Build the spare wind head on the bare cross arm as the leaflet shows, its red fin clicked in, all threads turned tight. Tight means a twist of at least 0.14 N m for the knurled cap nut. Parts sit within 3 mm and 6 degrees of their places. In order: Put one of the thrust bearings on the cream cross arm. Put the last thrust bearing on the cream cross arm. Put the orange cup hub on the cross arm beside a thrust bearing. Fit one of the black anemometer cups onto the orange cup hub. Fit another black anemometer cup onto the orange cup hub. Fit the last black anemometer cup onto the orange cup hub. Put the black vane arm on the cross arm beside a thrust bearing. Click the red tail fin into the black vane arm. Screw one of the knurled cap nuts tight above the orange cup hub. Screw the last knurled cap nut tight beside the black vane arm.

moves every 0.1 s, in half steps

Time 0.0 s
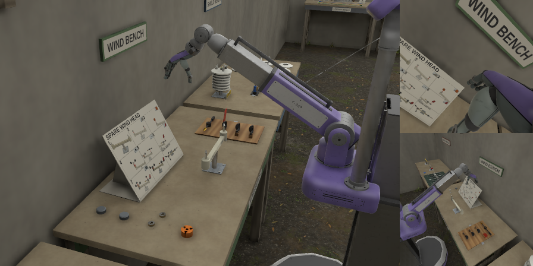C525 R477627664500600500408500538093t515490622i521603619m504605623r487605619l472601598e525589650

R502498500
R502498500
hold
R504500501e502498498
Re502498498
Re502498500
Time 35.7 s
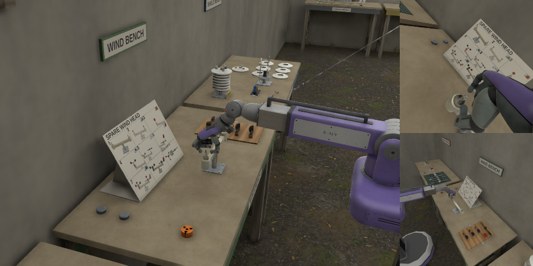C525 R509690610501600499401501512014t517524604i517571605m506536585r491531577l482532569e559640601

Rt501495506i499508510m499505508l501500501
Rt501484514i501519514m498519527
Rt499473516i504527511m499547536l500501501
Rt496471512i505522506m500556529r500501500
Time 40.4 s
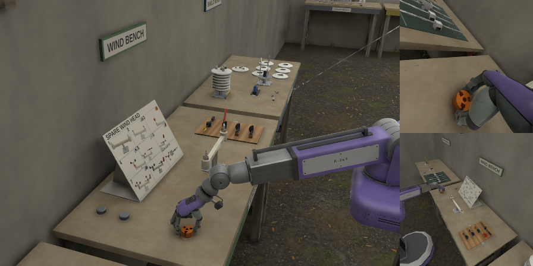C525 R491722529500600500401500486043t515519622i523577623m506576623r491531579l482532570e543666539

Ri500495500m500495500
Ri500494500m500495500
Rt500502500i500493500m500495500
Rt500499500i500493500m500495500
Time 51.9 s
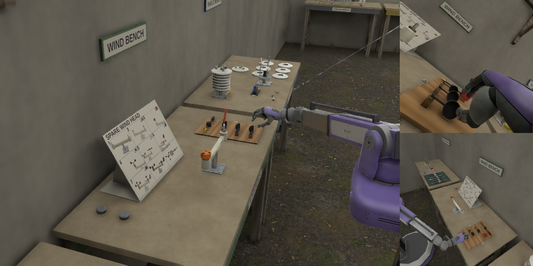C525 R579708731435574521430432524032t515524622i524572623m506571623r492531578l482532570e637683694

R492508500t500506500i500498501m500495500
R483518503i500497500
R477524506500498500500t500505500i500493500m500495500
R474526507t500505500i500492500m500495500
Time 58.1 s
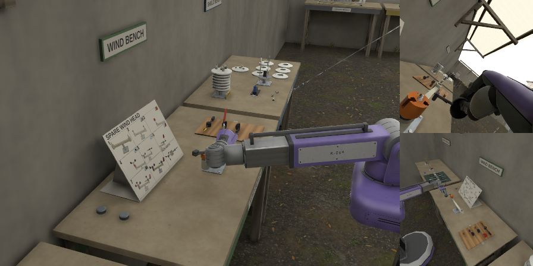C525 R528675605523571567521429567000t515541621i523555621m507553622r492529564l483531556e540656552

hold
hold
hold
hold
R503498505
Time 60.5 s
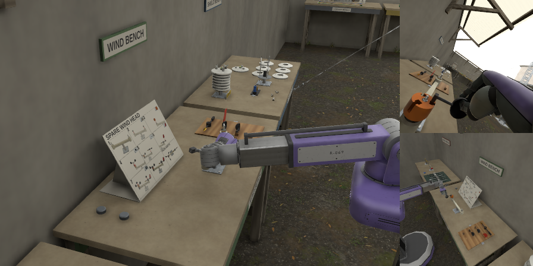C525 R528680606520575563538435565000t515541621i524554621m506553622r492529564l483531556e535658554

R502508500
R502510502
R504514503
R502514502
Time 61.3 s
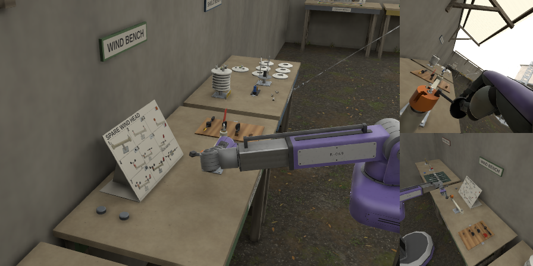C525 R528684606520575563539435565000t515541621i524555621m505553622r492529564l483531556e536661554

Rt503517492i498490496m500493497
Rt503517492i497489496m500493497
R500496502
R500488502
R502482502
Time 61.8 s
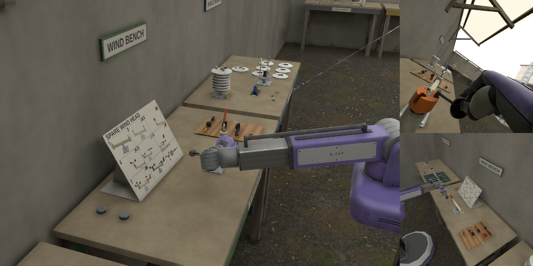C525 R528683606520575563539435565000t515541621i523555621m506553622r492529564l483531556e535661554

R502478502
R502476502
R502476500
R504476501
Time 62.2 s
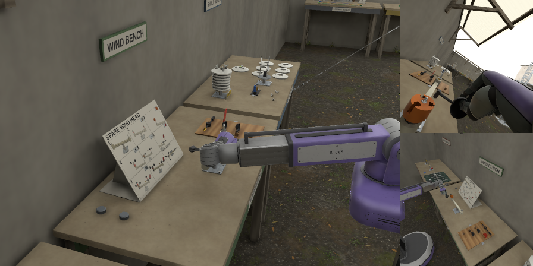C525 R528679606520575563539435565000t515541621i523555621m506553622r492529564l483531556e535657554

R504478503
R502478502
R502478502
R502482500
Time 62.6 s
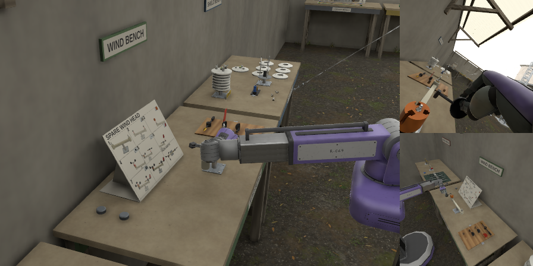C525 R528675606520575563539435565000t515541621i523555621m506553622r492529564l483531556e536653554

hold
hold
hold
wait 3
R502506502499498494500
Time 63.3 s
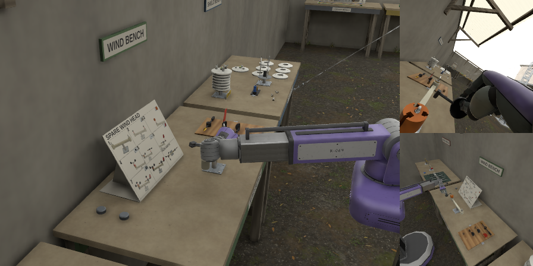C525 R528674606520575563539435565000t515541621i523555621m506553622r492529564l483531556e536653554

R502516502498498489500
R499520504499498484500
R499520504500496480500
R500516502499496484500
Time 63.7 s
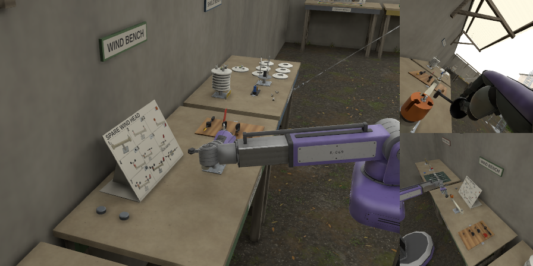C525 R528678606527572563529431566000t515541621i523555621m506553622r492529564l483531556e534657554

R502512500500498492500
R502506500498500498500t502517493i498488496
R502504502
R502506502
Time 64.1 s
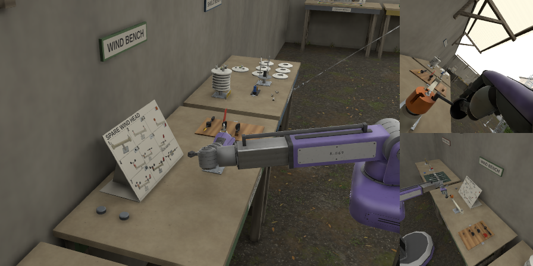C525 R527680606529572563527431567000t515540622i523553621m506552622r492529564l483531556e534659554

R502508502t503518492i498491497
R502510500
R502514500
R504516503
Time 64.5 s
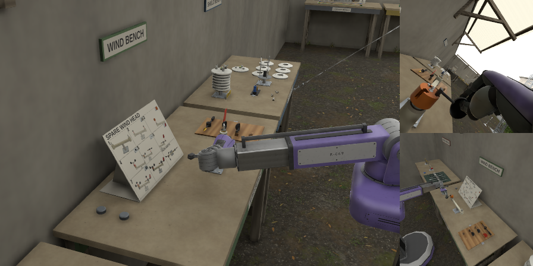C525 R527683606529572563528431567000t515540622i523554621m506552622r492529564l483531556e534661554

R504516503
hold
Rt501518492i498489496m500496498
hold
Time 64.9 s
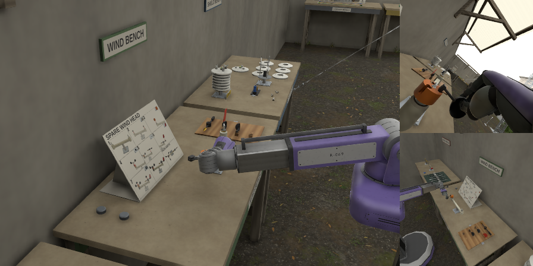C525 R528684606529572563528431567000t516540622i523554621m506551621r492529564l483531556e534663554

hold
R502492502
R502484500
R502478500
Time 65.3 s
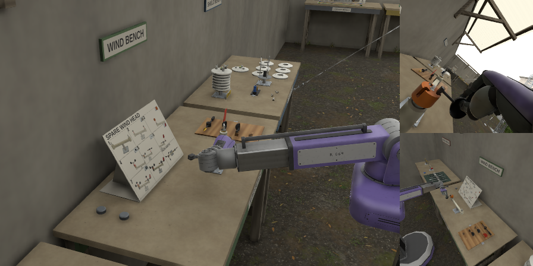C525 R528683606529572563528431567000t515540622i523554621m506551621r492529564l483531556e534662554

R502478500
R502476502
R502476502t502519492i498491497
R502476502
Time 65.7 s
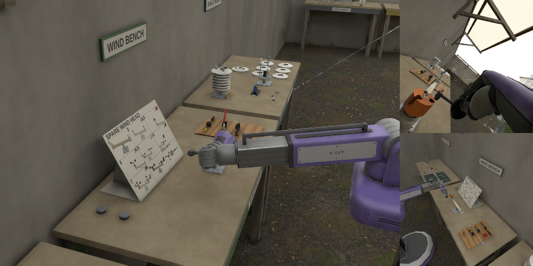C525 R527678606529572563527431567000t515540622i523553621m506552622r492529564l483531556e534658554

R504476503
R504478503
R502480500
R502486500
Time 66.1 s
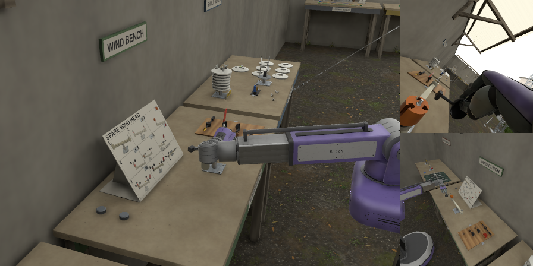C525 R527674606529572563527431567000t515540622i523553621m506552622r492529564l483531556e534655554

hold
hold
hold
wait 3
B500504500
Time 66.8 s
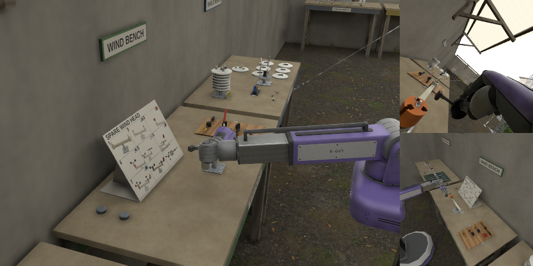C525 R527674606529572563527431567000t515540622i523553621m506552622r492529564l483531556e534654554

B499515500
B498530500
B497543500
B497551500
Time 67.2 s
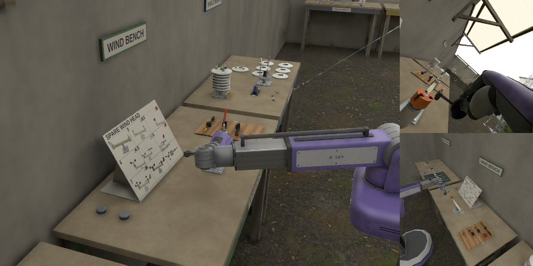C525 R524674596529572563527431567000t515540622i523553621m506552622r492529564l483531556e530654543

Rt502519491i499492497 B496553500
B497548500
B498537500
R503500507500500500500 B498524500
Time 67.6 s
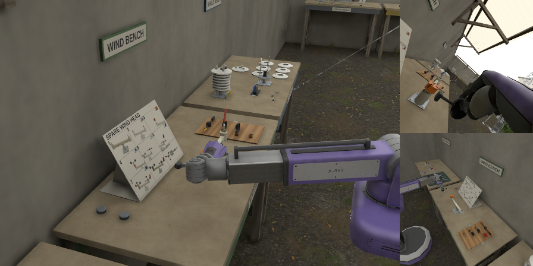C525 R517674574529572563527431567000t515541622i524553621m506552622r492529564l483531556e524654524

hold
hold
hold
hold
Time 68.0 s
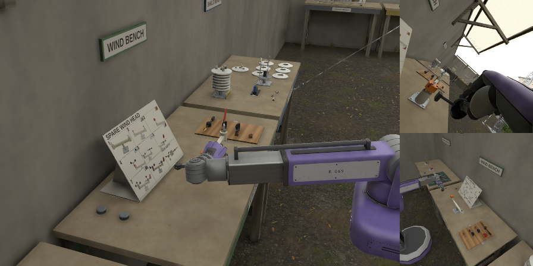C525 R517674574529572563527431567000t515541622i524553621m506552622r492529564l483531556e523654522

hold
hold
hold
R506498511
R508496522500502500500
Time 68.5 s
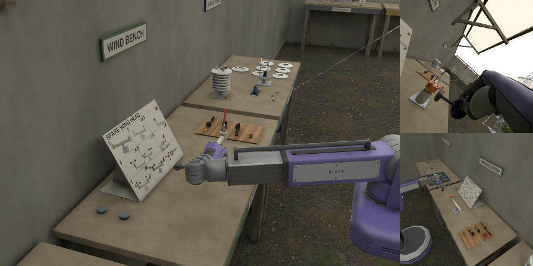C525 R517674574529572563527431567000t515541622i524553621m506552622r492529564l483531556e523654522

R513494537500506498500
R517494550498508498500
R520492567499512496500
R523492582499514494500
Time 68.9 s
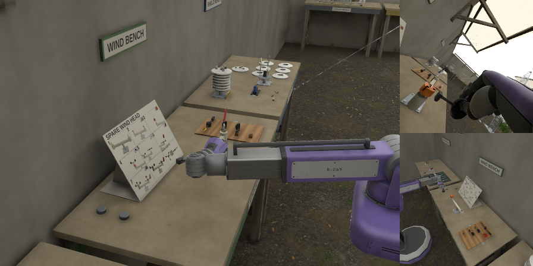C525 R520673583533572561530431566000t515541622i524553621m506552622r492529564l483531556e523654531

R526494588499514494500t502520491i498493498
R528498589499512496500
R526504576500508498500
R523508561500506498500
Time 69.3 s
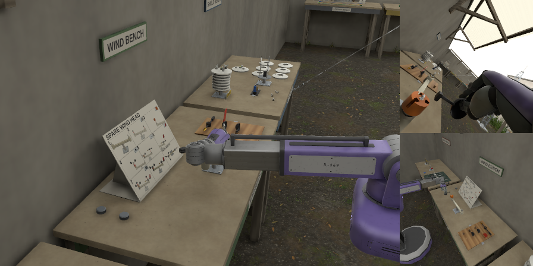C525 R525673600541571557533430563000t515541622i524553621m506552622r492529564l483531556e523654546

R519512542
R511512527
R506508511
hold
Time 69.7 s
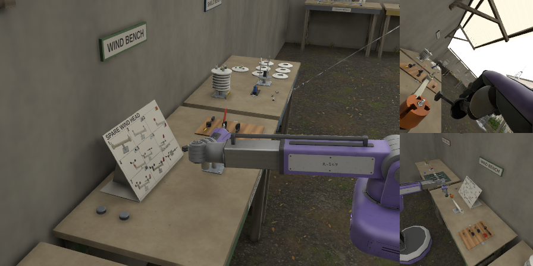C525 R527675606542571557533430563000t515541622i524553621m506552622r492529564l483531556e524656552

hold
hold
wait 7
R502508498502502502500t503520490
R503518496504506503500
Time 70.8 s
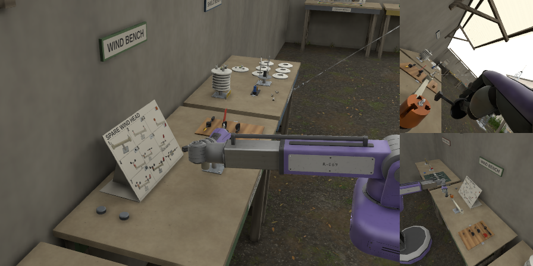C525 R527676606542571557534430563000t515541622i524553621m506552622r492529564l483531556e524657552

R502522498
R502518500
R502512500
R502510500
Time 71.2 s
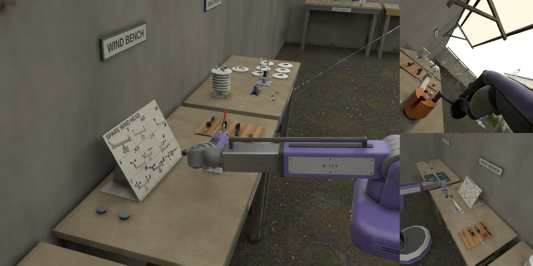C525 R527680605543570557535429561000t515541622i524553621m506552622r492529564l483531556e523660552

R502512500
R502514500
R502514500
R502514500
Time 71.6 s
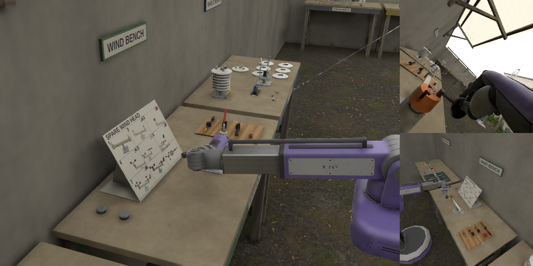C525 R527683605543570557536429561000t515541622i524554621m506553622r492529564l483531556e523663552

R502510502
hold
Rt502519491i497490497
hold
hold
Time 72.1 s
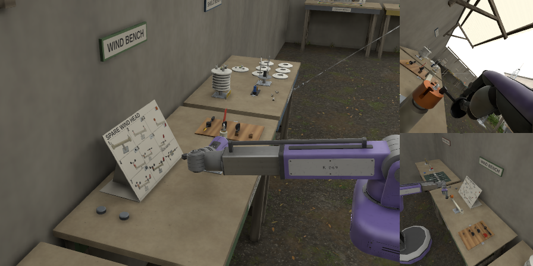C525 R527684605543570557536429561000t515542621i523555621m506553622r492529564l483531556e523664552

R500492500
R500484500
R500478500
R502478500
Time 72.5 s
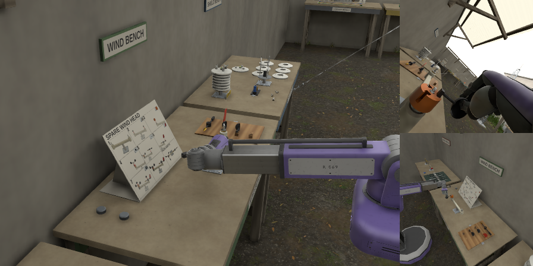C525 R527682605543570557536429561000t515542621i523554621m506553622r492529564l483531556e523662552

R502478500
R502476502
R502476502
R504476501
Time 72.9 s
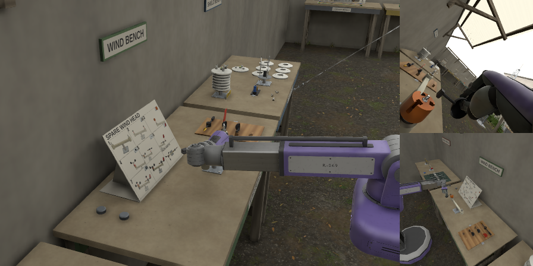C525 R527677605543570557536429561000t515542621i523554621m506553622r492529564l483531556e523658552

R504478501
R502480500
R502488500
hold
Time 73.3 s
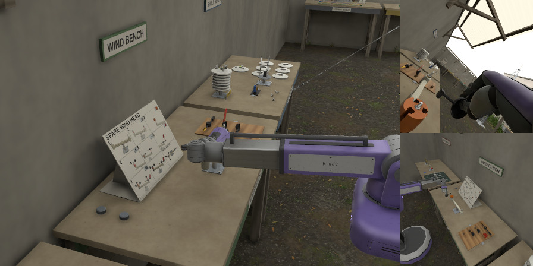C525 R527674605543570557536429561000t515542621i523554621m506553622r492529564l483531556e523655552

hold
hold
R502508502501500496500t504525486i498487495m499491495r500500499
R500518500500500492500t504526485i497487495m499490495
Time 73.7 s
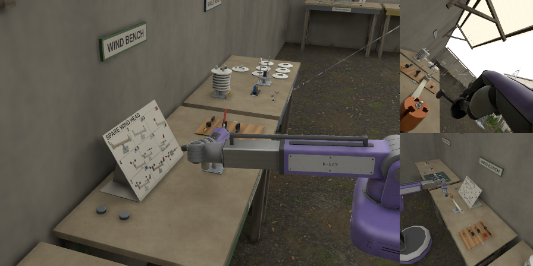C525 R527675605544569557534428561000t515542621i524553621m506553622r492529564l483531556e523656552

R498526500500500490500t504527485i497486495m499489495
R498524500500500490500i496487495
R500516500
hold
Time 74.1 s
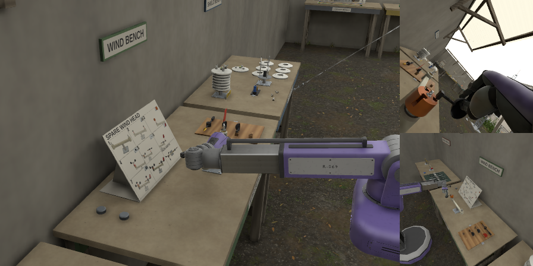C525 R526679605548567557530427561000t515542621i524553621m506552622r492529564l483531556e521662552

R504500501
hold
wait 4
R502498502498504500500
R502500502498506500500
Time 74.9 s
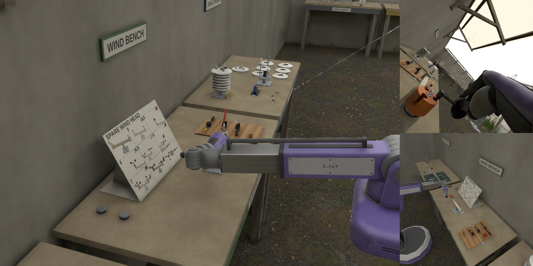C525 R527679605549567556531427561000t515542621i524553621m506552622r492529564l483531556e521662552

R502502502
R502506502500502500500
R502506500
R502508500
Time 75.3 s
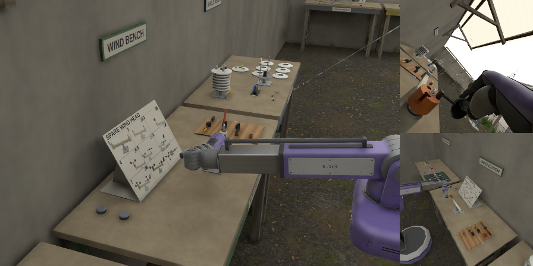C525 R527681605550567555532427560000t515542621i524553621m506552622r492529564l483531556e520662553

R502508500
R502508500
R502508500
R502508500
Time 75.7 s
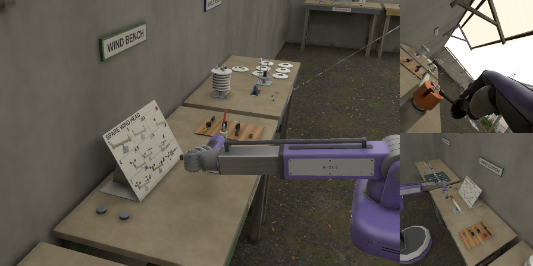C525 R527683605550567555532427560000t515542621i524553621m506552622r492529564l483531556e520664553

R502508502
R502506502
hold
R502500500
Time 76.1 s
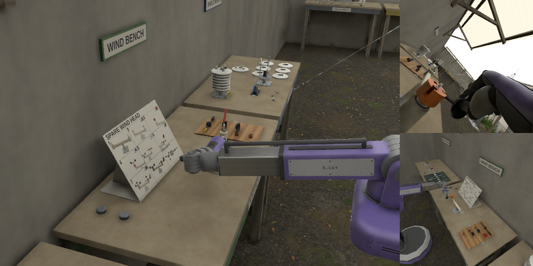C525 R527684605550567555532427560000t515542621i524553621m506552622r492529564l483531556e520665553

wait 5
Rt502515494i498494498m500494498
Rt501500500i500501500m500499500r500500501
Rt500499500m500501500r500500501
Rr500500499
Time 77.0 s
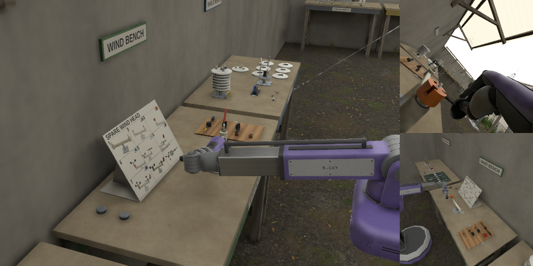C525 R527684605550567555532427560000t515539622i524554621m506553623r492529565l483531556e520666553

Rt500500499i500501500m500501499r500500499
Rt500500499m500502499
Rt500496499i500505501m500506499r500500501
Rt500491500i500509502m500509500r499501505l500500502
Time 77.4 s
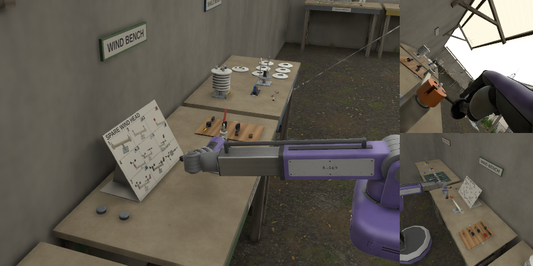C525 R527684605550567555532427560003t515538621i524556621m506556622r492529565l483531556e520666553

Rt500489500i500511502m500511501r499501506l500500509
R502498500t500488501i500511501m500511501
R497490493i500508500m500509500r500502508l499501509
R490480486i500505499r500502507l500501506
